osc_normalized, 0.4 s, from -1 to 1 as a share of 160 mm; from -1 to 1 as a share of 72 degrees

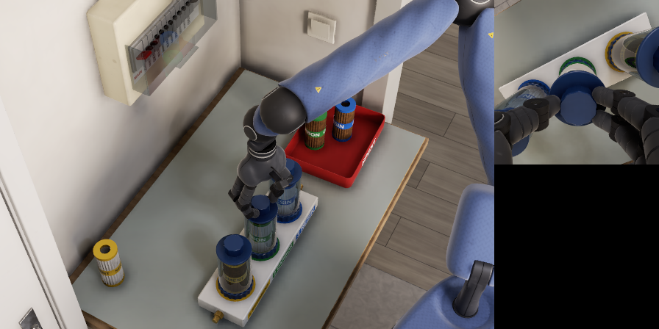R 570 72 1082, 1 0 -100, 4 100 0, 36, tips 0 -30 176, 15 27 178, -15 30 178. Camera -287 648 2472, 54 -34 -77, -55 -84 -1

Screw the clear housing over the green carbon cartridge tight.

[-0.083, 0.165, 0.235, 0.002, 0.003, -0.081, 0.37, 0.000, -0.041, 0.001, 0.000, 0.046, 0.003, 0.000, 0.026, 0.001]
